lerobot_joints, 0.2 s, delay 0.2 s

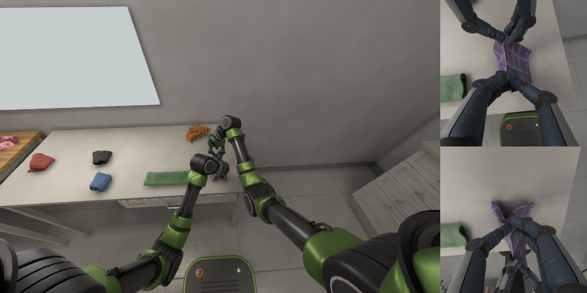R joints -14 36 76 38 -99 113, 646 -15 918, 0 -3 -100, 2 -100 3, 0, tips 0 -10 146, 12 4 147, -12 5 147. L joints -26 8 113 25 -85 96, 558 -19 920, 55 1 -84, -19 -97 -14, 0, tips 0 2 144, 12 -2 146, -12 -9 146. Torso joints 597. Base. Head -3 49. Camera 113 -4 1600, 66 -3 -75, -5 -100 0
{"right_j1.pos": -14.0, "right_j2.pos": 35.6, "right_j3.pos": 75.6, "right_j4.pos": 37.9, "right_j5.pos": -98.7, "right_j6.pos": 112.8, "right_grip.pos": 0, "right_thumb_x.pos": 0.0, "right_thumb_y.pos": -9.9, "right_thumb_z.pos": 145.8, "right_index_x.pos": 11.5, "right_index_y.pos": 3.9, "right_index_z.pos": 147.1, "right_middle_x.pos": -11.5, "right_middle_y.pos": 4.6, "right_middle_z.pos": 147.3, "left_j1.pos": -25.5, "left_j2.pos": 8.4, "left_j3.pos": 112.6, "left_j4.pos": 25.2, "left_j5.pos": -85.3, "left_j6.pos": 96.4, "left_grip.pos": 0, "left_thumb_x.pos": 0.0, "left_thumb_y.pos": 2.1, "left_thumb_z.pos": 144.1, "left_index_x.pos": 11.5, "left_index_y.pos": -2.2, "left_index_z.pos": 146.5, "left_middle_x.pos": -11.5, "left_middle_y.pos": -8.7, "left_middle_z.pos": 145.9, "t1.pos": 596.9, "forward.pos": 0.0, "left.pos": 0.0, "turn_left.pos": 0.0, "pan.pos": -2.8, "tilt.pos": 48.7}

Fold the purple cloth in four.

{"right_j1.pos": -13.2, "right_j2.pos": 36.8, "right_j3.pos": 78.9, "right_j4.pos": 38.6, "right_j5.pos": -102.8, "right_j6.pos": 115.1, "right_grip.pos": 0, "right_thumb_x.pos": 0.0, "right_thumb_y.pos": 7.5, "right_thumb_z.pos": 137.2, "right_index_x.pos": 11.5, "right_index_y.pos": -8.8, "right_index_z.pos": 141.2, "right_middle_x.pos": -11.5, "right_middle_y.pos": -9.2, "right_middle_z.pos": 140.6, "left_j1.pos": -26.6, "left_j2.pos": 11.1, "left_j3.pos": 114.8, "left_j4.pos": 24.5, "left_j5.pos": -89.4, "left_j6.pos": 99.3, "left_grip.pos": 0, "left_thumb_x.pos": 0.0, "left_thumb_y.pos": -10.0, "left_thumb_z.pos": 137.9, "left_index_x.pos": 11.5, "left_index_y.pos": 9.2, "left_index_z.pos": 141.0, "left_middle_x.pos": -11.5, "left_middle_y.pos": 1.5, "left_middle_z.pos": 141.5, "t1.pos": 596.8, "forward.pos": -0.1, "left.pos": 0.1, "turn_left.pos": 0.0, "pan.pos": -2.9, "tilt.pos": 48.8}
